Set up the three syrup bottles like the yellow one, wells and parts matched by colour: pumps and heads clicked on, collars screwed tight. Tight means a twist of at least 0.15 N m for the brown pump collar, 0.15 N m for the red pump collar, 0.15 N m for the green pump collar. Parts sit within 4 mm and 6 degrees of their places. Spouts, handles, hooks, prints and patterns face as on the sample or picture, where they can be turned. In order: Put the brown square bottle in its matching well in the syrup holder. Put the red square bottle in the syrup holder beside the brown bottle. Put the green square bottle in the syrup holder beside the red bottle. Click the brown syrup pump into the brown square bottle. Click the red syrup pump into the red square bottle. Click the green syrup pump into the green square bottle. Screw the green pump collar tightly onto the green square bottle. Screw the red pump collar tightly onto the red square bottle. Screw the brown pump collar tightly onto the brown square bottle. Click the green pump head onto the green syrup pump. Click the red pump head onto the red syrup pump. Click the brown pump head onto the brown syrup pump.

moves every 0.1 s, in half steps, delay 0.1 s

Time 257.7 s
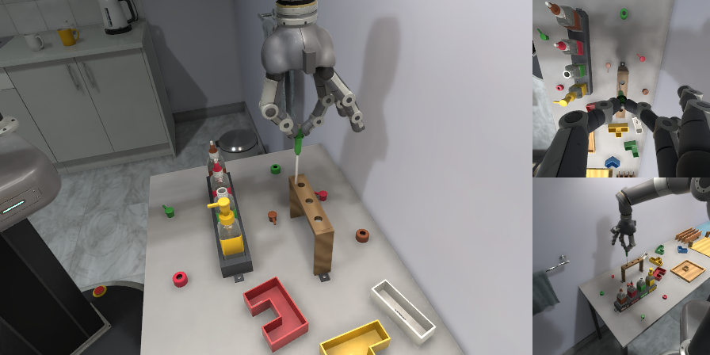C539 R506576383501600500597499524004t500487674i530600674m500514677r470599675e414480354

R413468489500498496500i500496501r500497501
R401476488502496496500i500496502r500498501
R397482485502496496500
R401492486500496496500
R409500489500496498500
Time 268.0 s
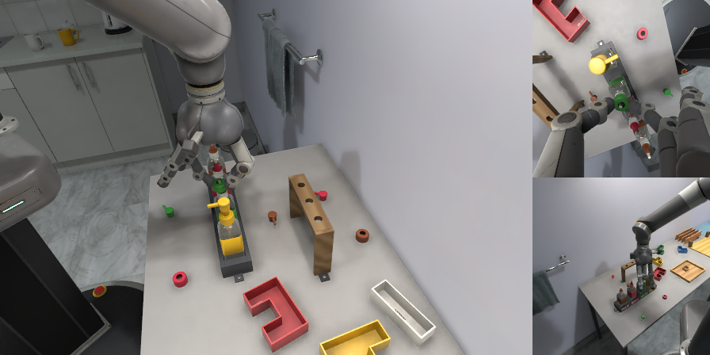C539 R468604379496600501403496525020t500478675i530606671m500521677r470599675e407478330

R502506500
R502514500
R502516500
R500514500
hold
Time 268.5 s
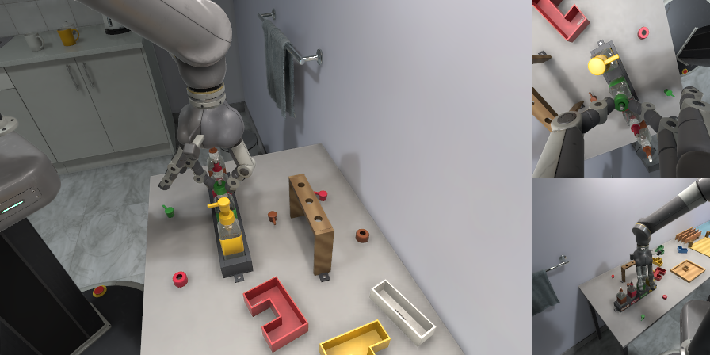C539 R469607379496600501403496525020t500478675i530606671m500521677r470599675e409479329

hold
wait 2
Rr500500499
Ri500505497r500495502
Ri500492505r500482507
R500500500i500483509r500482507
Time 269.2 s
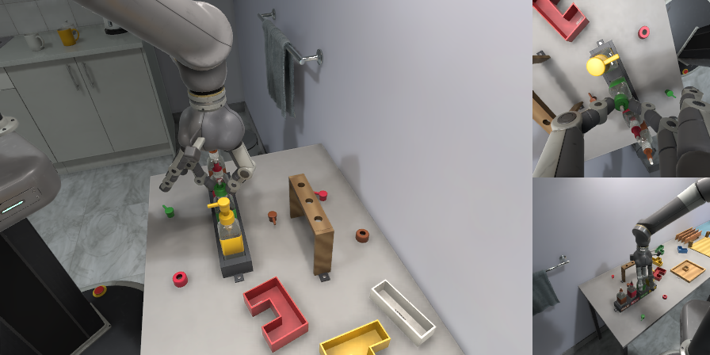C539 R469607379496600501403496525020t500478675i530608670m500521677r470596676e409479329

Rr500482506
Ri500482508r500482505
Ri500482507r500482504
Ri500482506r500481503
Ri500481505r500481502
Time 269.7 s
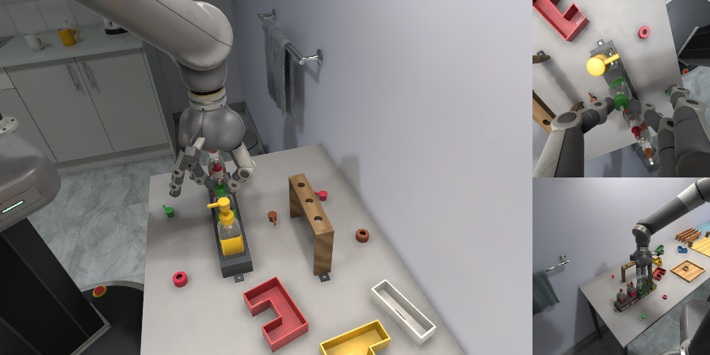C539 R469607379496600501403496525020t500478675i530581684m500521677r470567685e409479329

Ri500481504r500481501
hold
hold
Ri500507497r500502498
Ri500492500r500482498
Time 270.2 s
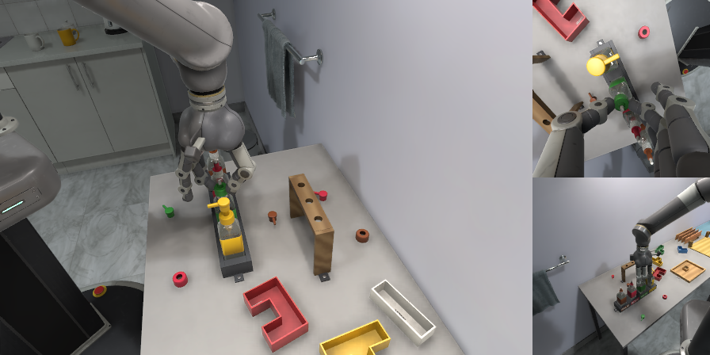C539 R469607379496600501403496525020t500478675i530560688m500521677r470546687e409479329

Ri500481501
Ri500481501r500482498
Ri500481500r500482496
Ri500481499r500482496
Ri500481498r500484495
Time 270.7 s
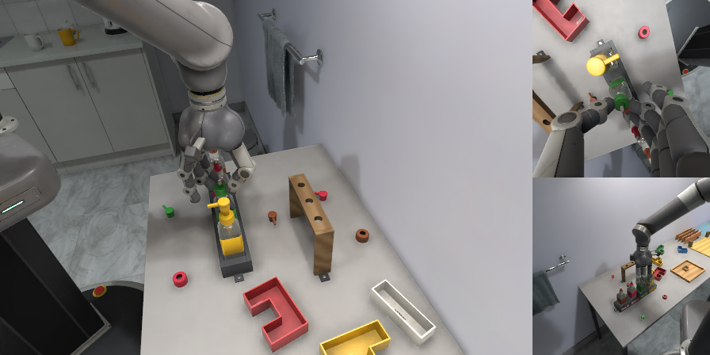C539 R469607379496600501403496525020t500478675i530540688m500521677r470522683e409479329

Ri500483497r500489495
hold
hold
Ri500495497r500494496
Ri500494497
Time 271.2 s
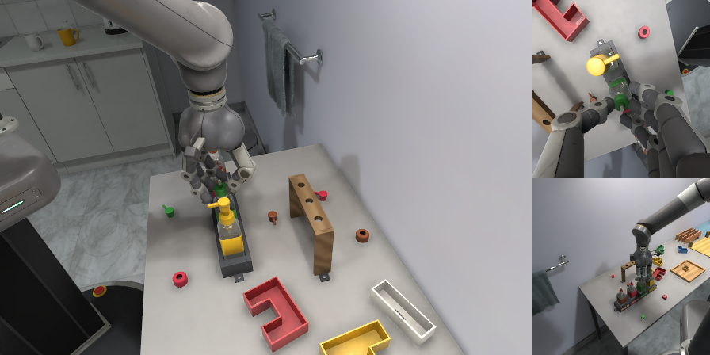C539 R469607379496600501403496525020t500478675i530521685m500521677r470508677e409479329

Ri500494497r500495496
Ri500493497
Ri500494497
Ri500495497
Ri500496497
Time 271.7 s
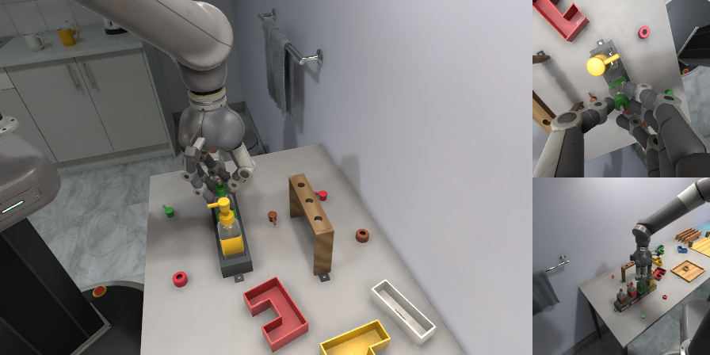C539 R469607379496600501403496525020t500478675i530510680m500521677r470502673e409479329

hold
hold
R500500498500546500500
R498502498500592500500
R498502500500604498500
R498502500500604498500
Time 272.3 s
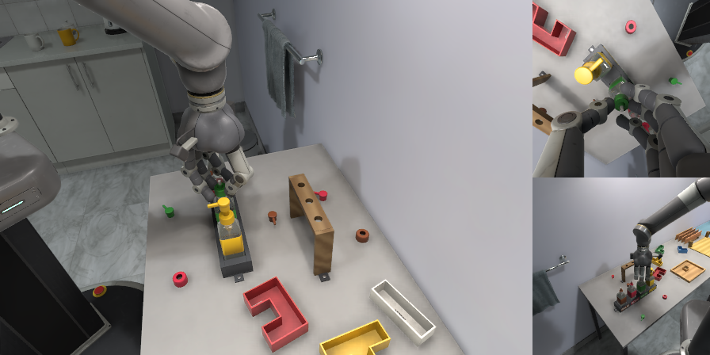C539 R469607379497600503424496565020t500478675i530508678m500521677r470502673e406476333

R498500500502604500500
R500500500502604500500
R500502500500604500500
R498500500500602500500
R498500500500600500500
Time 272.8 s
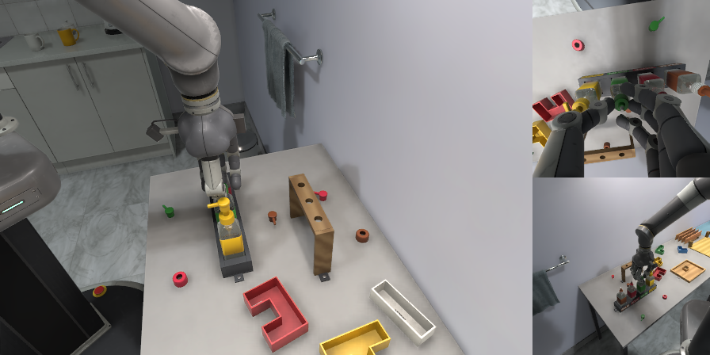C539 R469607379502600504515496599020t500478675i530507678m500521677r470502673e402472342

R500500500500600500500
R500500502500600500500
R500500502502600500500
R500502502502600500500
R500502500500600500500
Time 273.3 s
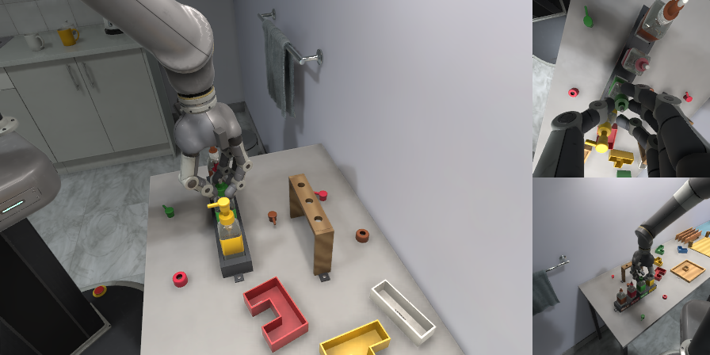C539 R469607379504600502586495552020t500478675i530507678m500521677r470502673e400470349

R500500500500600500500
R500500502500600500500
R500502500500600500500
R500502500500602500500
R500500500500604500500
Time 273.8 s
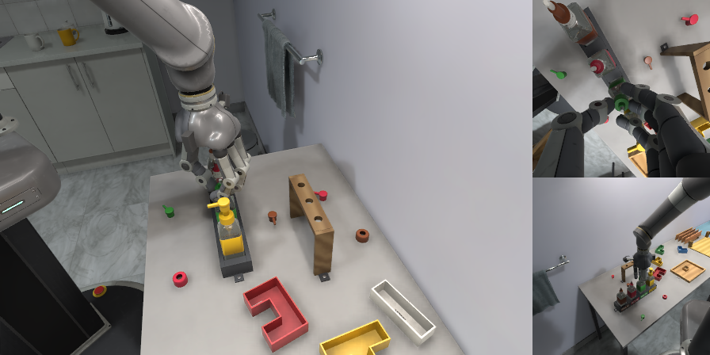C539 R469608379504600498586496449020t500478675i530507678m500521677r470502673e398470359

R502500502500606500500
R502500500500606500500
R500502500500604500500
R500502500500604500500
R500500500500606500500
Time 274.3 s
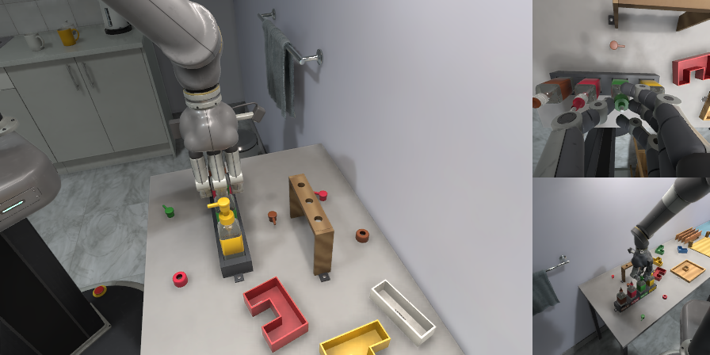C539 R469608379500600496501496400020t500478675i530507678m500521677r470502673e398471367

R502500500500606500500
R502502498500604500500
R500502498500604500500
R500500500500604500500
R500500500500604500500
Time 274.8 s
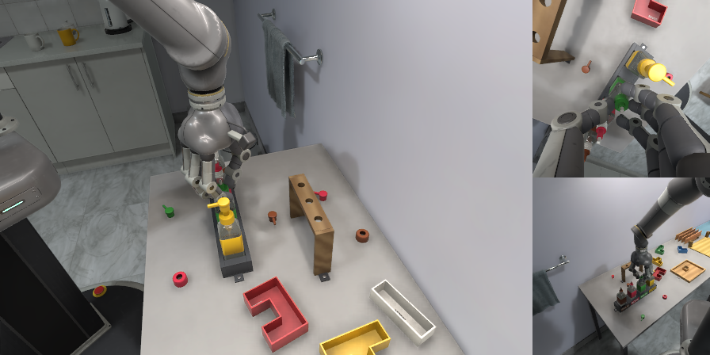C539 R469608379497600498415496447020t500478675i530507678m500521677r470502673e398472373

R500502498500606500500
R500500498500582500500
R500500500500536500500
hold
R500500500500500500500
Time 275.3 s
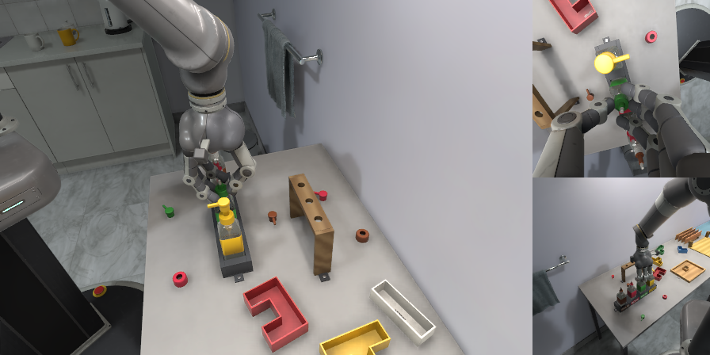C539 R469608379496600501401496512020t500478675i530507678m500521677r470502673e398473377

hold
Rt500487500i500496496m500509500
Rt500484499m500507498
Rt500485499i500496496
Rt500490500i500498498m500510500
Rt500500501m500506502
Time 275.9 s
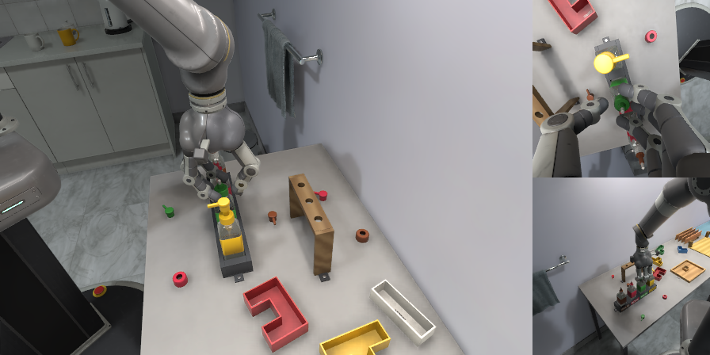C539 R469608379496600501401496512042t500463674i530503673m500528676r470502673e398473377

Rt500504501m500503502
hold
Rt500503501m500498501
hold
hold
hold
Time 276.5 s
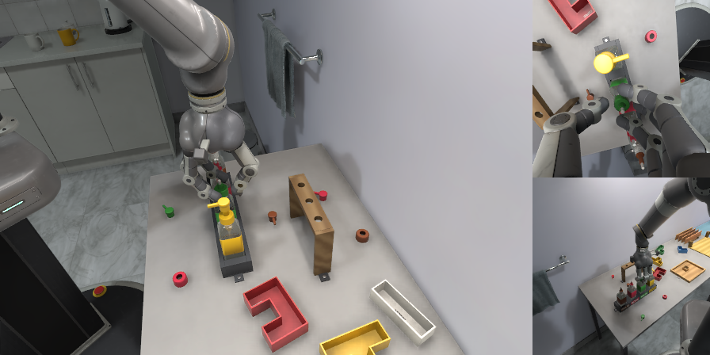C539 R469608379496600501401496512040t500467676i530502673m500531678r470502673e398473377

hold
R498500498500454498500
R498500498500408498500
R498500498500396498500
R500500500500396496500
R498502500502396496500
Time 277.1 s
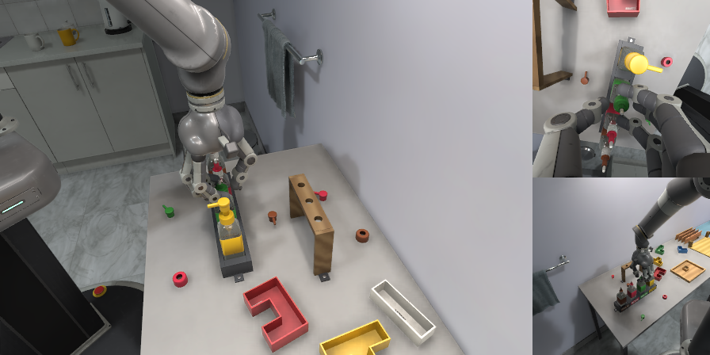C539 R469608379498600499420498440040t500467676i530502673m500530678r470502673e398472372

R498500498502394498500
R500500498502394498500
R500500500502396498500
R498500500502396500500
R498500500500396500500
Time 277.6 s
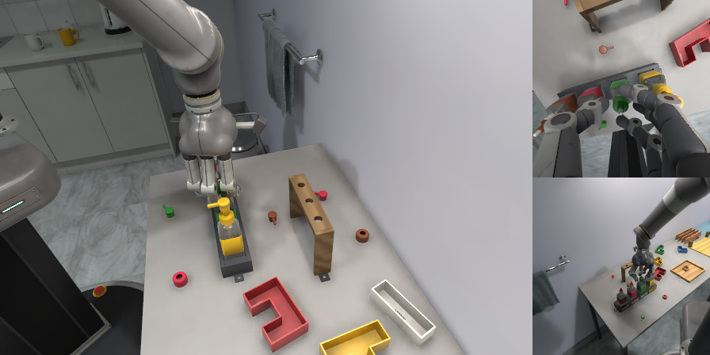C539 R468608379500600500509500400040t500467676i530502673m500530678r470502673e399471364

R500500500500394500500
R500500500500394500500
R500500498500396500500
R500500498500396500500
R500500500500396500500
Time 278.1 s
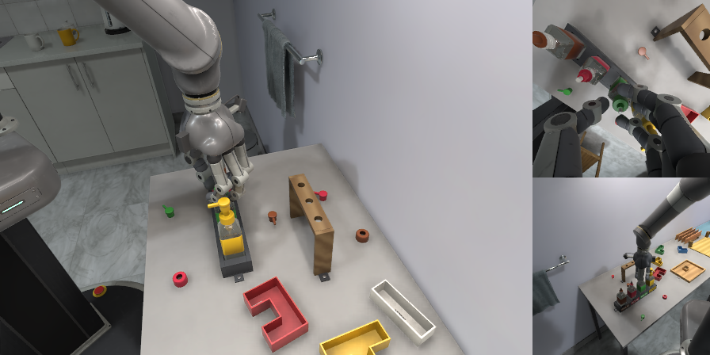C539 R469608379500600500585500447040t500467676i530502673m500530678r470502673e400471358

R500500500500394500500
R498500500500394500500
R498500500500396500500
R500500500500396500500
R500500500500396500500
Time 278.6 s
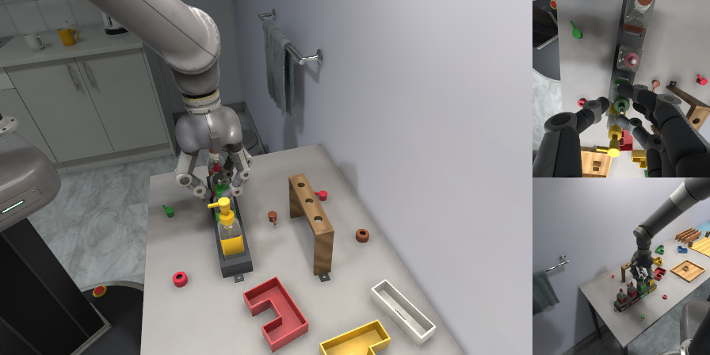C539 R468608379500600500584500554040t500467676i530502673m500530678r470502673e402472349

R500500500500396500500
R500500500500394500500
R500500500500394500500
R500500500500396500500
R500500500500396500500
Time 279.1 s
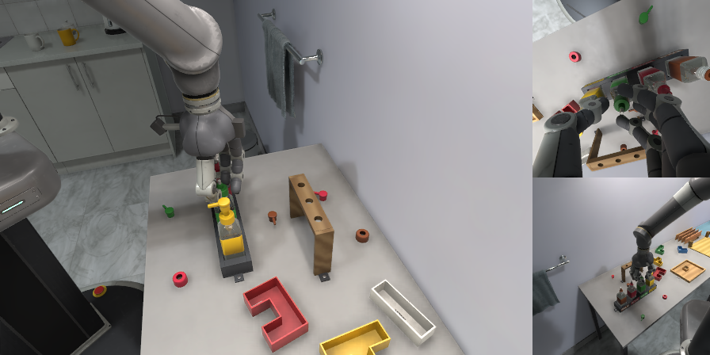C539 R469608379500600500508500600040t500467676i530502673m500530678r470502673e404473343

R500500500500396500500
R500500500500394500500
R500500500500394500500
R500500498498396500500
R500500500500402500500
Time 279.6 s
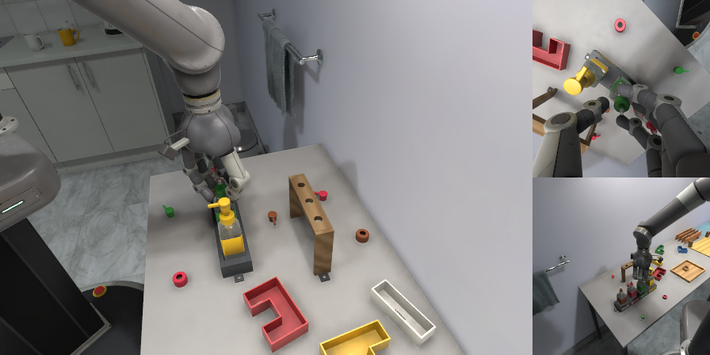C539 R469608378500600500413500550040t500467676i530502673m500530678r470502673e407477333

R500500500500440500500
hold
hold
hold
Rt500504500i500539512m500496500r500539512
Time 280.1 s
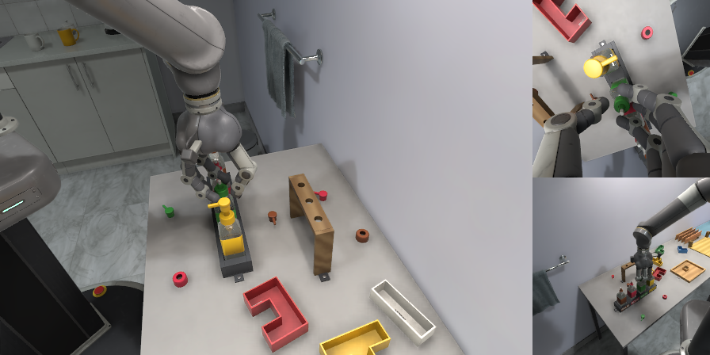C539 R469608378500600500403500525040t500467676i530502673m500530678r470502673e408478331

Rt500512500i500620487m500488500r500620487
Rt500512500i500616481m500488500r500616481
Rt500504499i500578471m500494498r500578471
Rt500511495i500520486m500481492r500520486
Rt500521491i500498501m500466483r500500499
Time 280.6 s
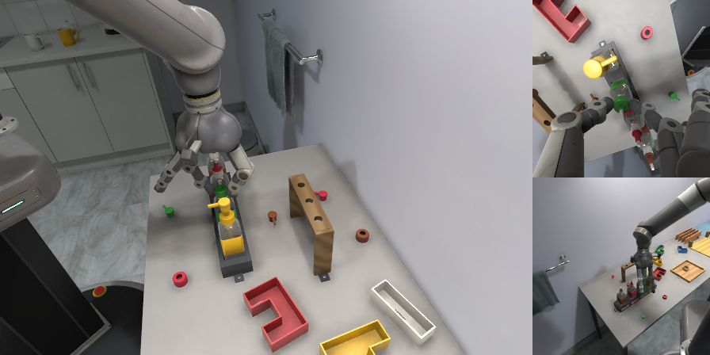C539 R469608378500600500403500526023t500475676i530621660m500522678r470619662e408478331

Rt500527488i500492506m500460479r500496504
Rt500527488i500492506m500460479r500496503
Rt500527488i500492505r500496503
Ri500492505r500494504
Ri500492505m500460479
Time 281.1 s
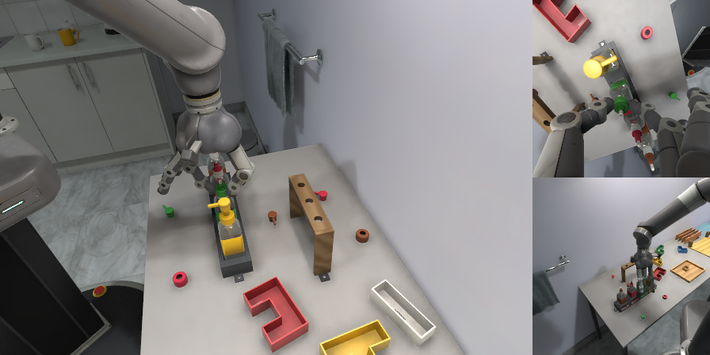C539 R469609379500600500403500526020t500477675i530610668m500521677r470612668e408478331

Ri500492505r500497502
Ri500492505r500497502
Ri500492504r500497502
hold
Rt500527488i500494503r500500499
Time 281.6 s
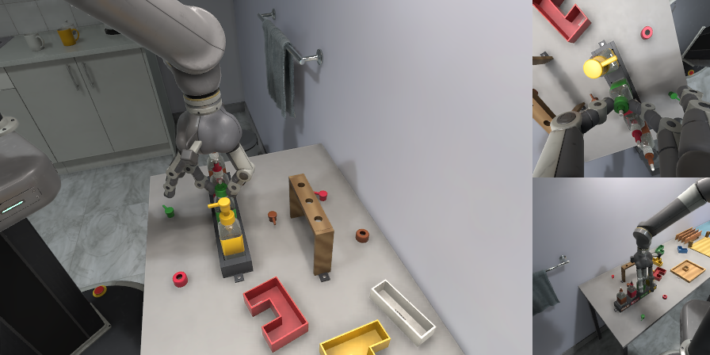C539 R469609379500600500403500526020t500477675i530597675m500521677r470605672e408478331

Ri500496501r500500499
Ri500483506r500494503
Ri500482506r500483508
Ri500482506r500483508
Ri500482504r500482507
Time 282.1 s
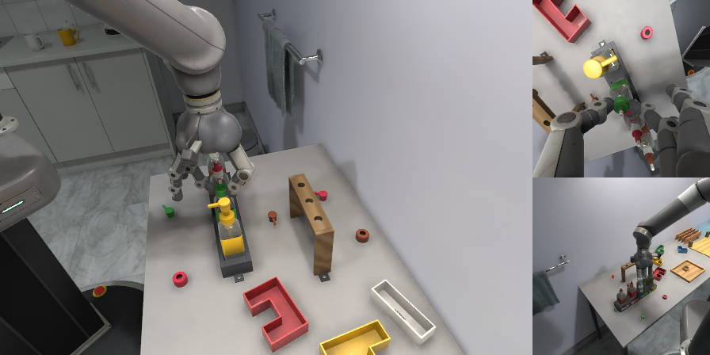C539 R469609379500600500403500526020t500477675i530578682m500521677r470592678e408478331

Ri500482504r500482506
Ri500481503r500482505
Ri500481502r500482504
Ri500481501r500481503
Ri500481500r500481502
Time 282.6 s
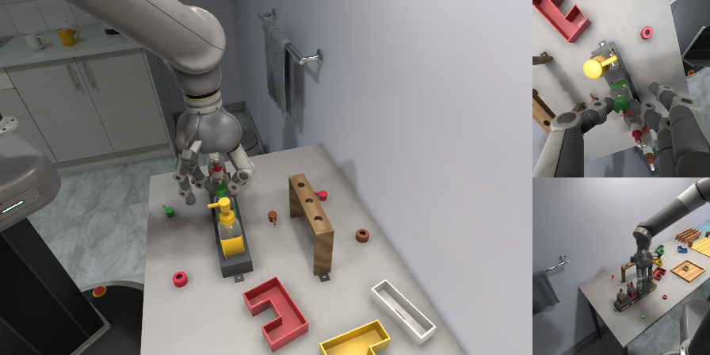C539 R469609379500600500403500526020t500477675i530550686m500521677r470565685e408478331

hold
hold
Ri500497498r500503498
Ri500482497r500481499
Ri500482497
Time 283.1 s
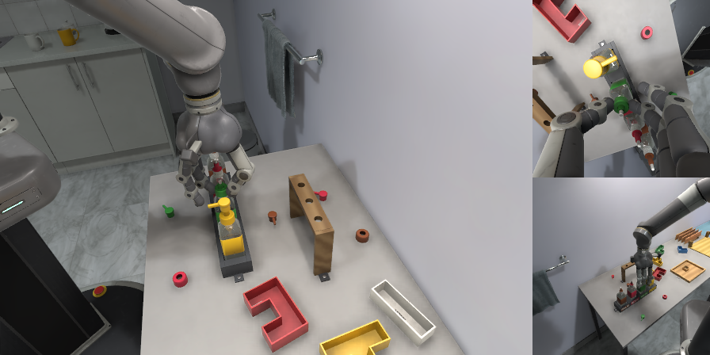C539 R469609379500600500403500526020t500477675i530534685m500521677r470551685e408478331

Ri500482496r500482499
Ri500484495r500482497
Ri500488495r500482497
Ri500490496r500482496
Ri500493496r500483495
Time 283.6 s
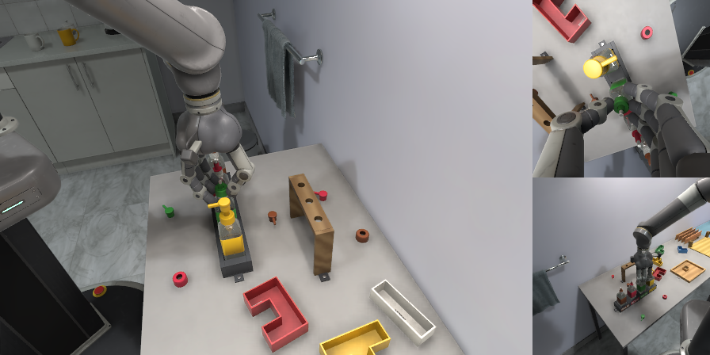C539 R469609379500600500403500526020t500477675i530509678m500521677r470520682e408478331

hold
hold
R498500500500546500500
R498500500500590500500
R500498502500604500500
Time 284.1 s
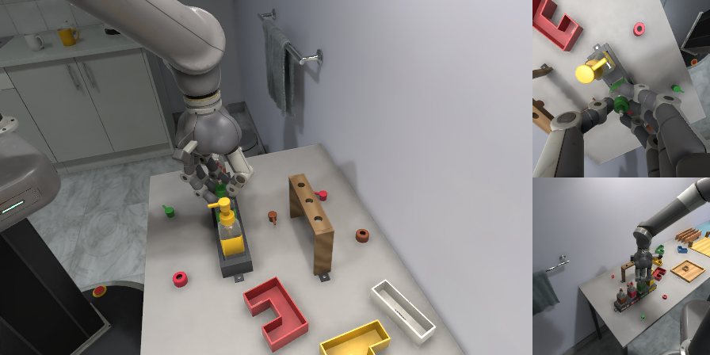C539 R468609379500600500418500557020t500477675i530505676m500521677r470509679e407477334

R500498500500606500500
R500500498500608500500
R500500500500608500500
R500500500500606500500
R500500500500604500500
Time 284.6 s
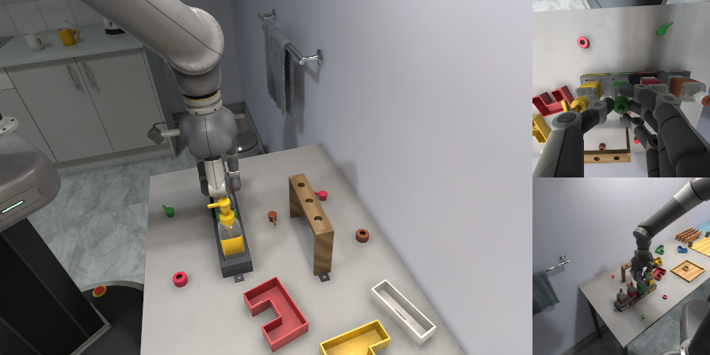C539 R469609379500600500507500600020t500477675i530505676m500521677r470509678e405474342

R498498500500606500500
R498498500500606500500
R500500500500606500500
R500500500500606500500
R500500500500606500500
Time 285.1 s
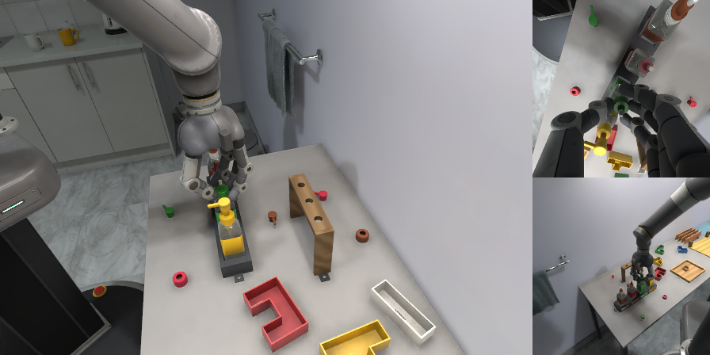C539 R469609379500600500589500545020t500477675i530505676m500521677r470509678e402472350

R500500500500606500500
R500498500500606500500
R500498500500606500500
R498500500500606500500
R498500498500606500500
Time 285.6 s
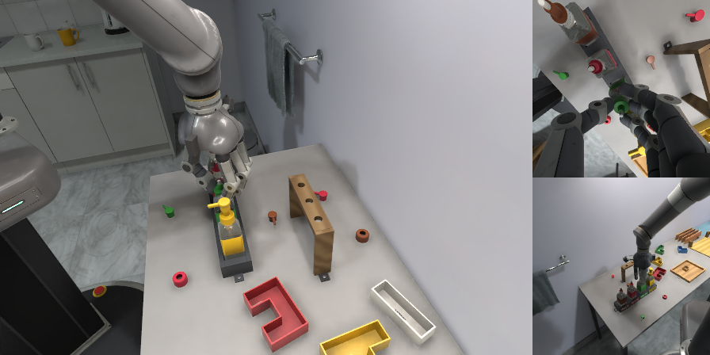C539 R469609379500600500585500447020t500477675i530505676m500521677r470509678e401471357

R500500498500606500500
R500500500500606500500
R500500500500606500500
R500500500500602500500
R498500500500588500500
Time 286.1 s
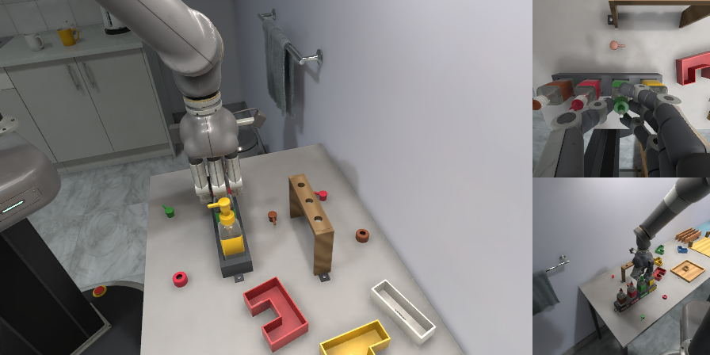C539 R469609379500600500508500400020t500477675i530505676m500521677r470509678e399471363

R498498500500570500500
R500498500500554500500
R500500500500542500500
R500500500500536500500
R500500500500532500500
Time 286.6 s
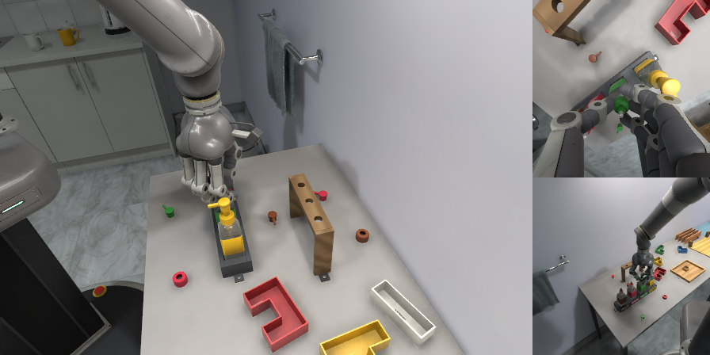C539 R469609379500600501452501412020t500477675i530505676m500521677r470509678e398471368

R500500500500528500500
R500500500500524500500
R498498500500524500500
R498498500500524500500
R500500500500524500500
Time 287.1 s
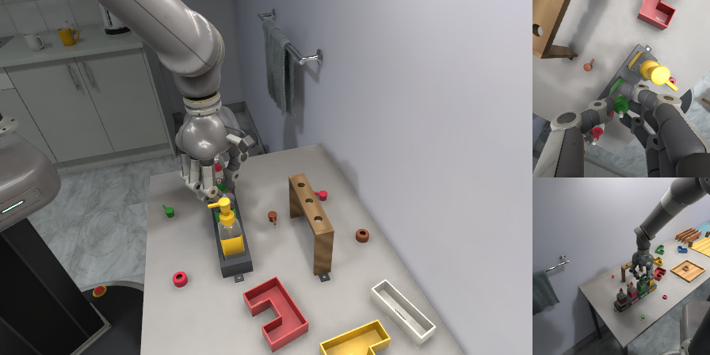C539 R468609379500600501429501430020t500477675i530505676m500521677r470509678e398471370

R500500500500524500500
R500498500500524500500
R500498500500524500500
R500500500500524500500
R500500500500524500500
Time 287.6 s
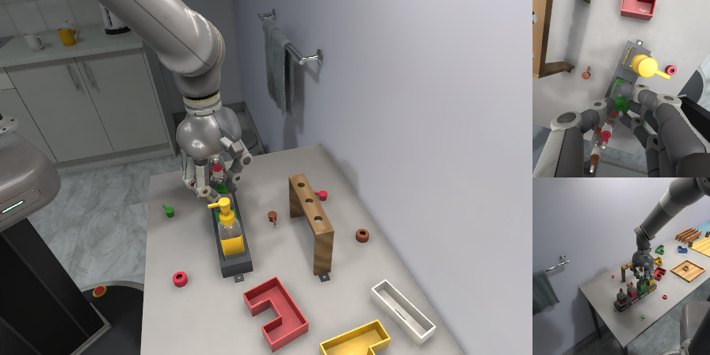C539 R469609379500600500414500448020t500477675i530505676m500521677r470509678e397472372

R500500500500524500500
R500500500500526500500
R500500500500526500500
R500500500500524500500
R500500500500524500500
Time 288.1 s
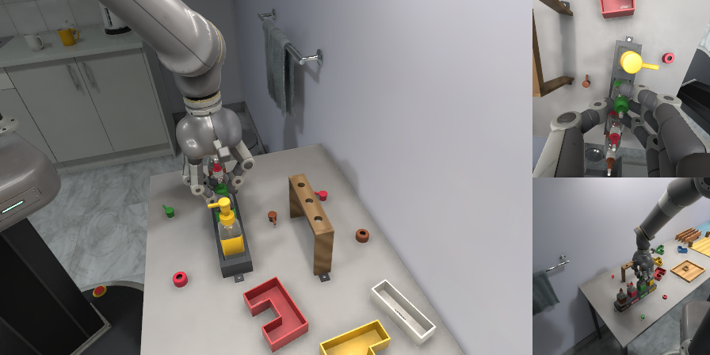C539 R469609379500600500405500470020t500477675i530505676m500521677r470509678e397472374

R500500500500524500500
R500500500500526500500
R500500500500526500500
R498500500500526500500
R498500500500526500500e493504521
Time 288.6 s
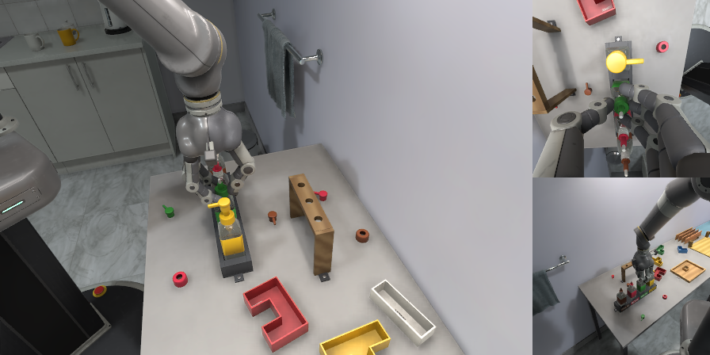C539 R469609378500600500400500493020t500477675i530505676m500521677r470509678e397472376

R500500500500524500500e492508531
R500500502500524500500e492508531
R500500502500520500500
R500500502500512500500
R500500500500510498500e496502514
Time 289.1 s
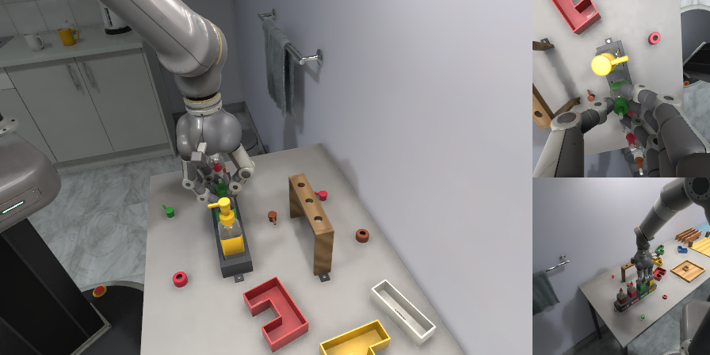C539 R469609378500600500401500511020t500477675i530505676m500520677r470509678e395474382

R500500500500510498500
R500500502500510500500
R500500500500510500500e498504514
R500500500500512500500e496506516
R500500502500512500500
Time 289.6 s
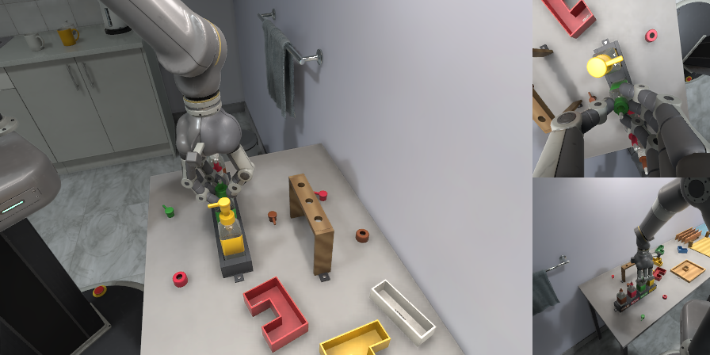C539 R468609378500600500402500519020t500477675i530505676m500520677r470509678e395475386

R500500500500510500500e497504512
R500500500500510500500e498504514
R500500500500512498500e499504512
R500500500500498500500
hold
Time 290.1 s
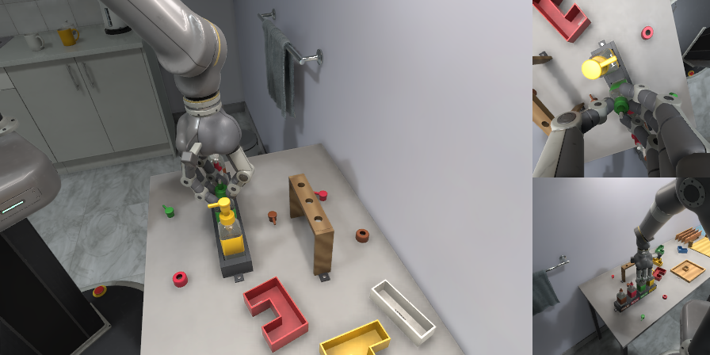C539 R468609378500600500402500522020t500477675i530505676m500520677r470509678e394476388

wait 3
Rt500520492i500498498m500469486r500497497
R500498500t500507498i500499499m500489497r500499499
Rt500499500i500501500m500501500r500501501
Rt500498500i500501501m500502500
Rt500497500i500501501m500502500
Rt500496500m500503500
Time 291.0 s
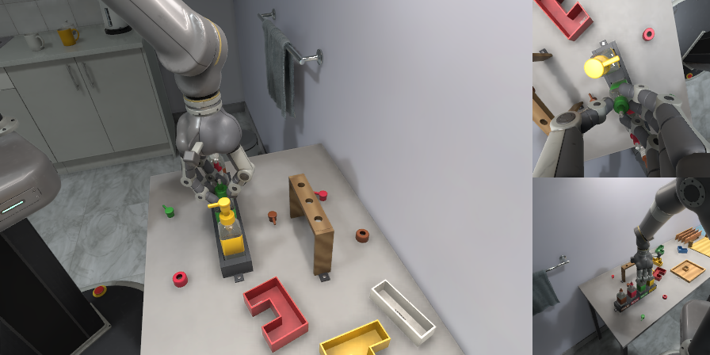C539 R468609379500600500402500522025t500475675i530505675m500523678r470509679e394476388

Rt500489500i500556510m500510500r500555507
R500496500t500491500i500587502r500585498
R498474500i500584495r500588488e482498512
R498448500i500565479r500552484e467488510
R490436501500490500500i500533484r500534481
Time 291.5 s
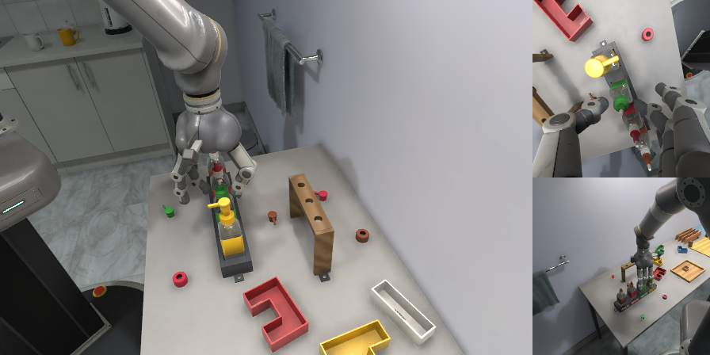C539 R468607378500600500403500522044t500466676i530580682m500533678r470584681e393475389

R480436496500480500500i500519488r500519488
R461456489500472500500i500511492r500516489
R438484482500464500500i500512490r500510492
R430516467500450500500r500506495
R429542451500440502500
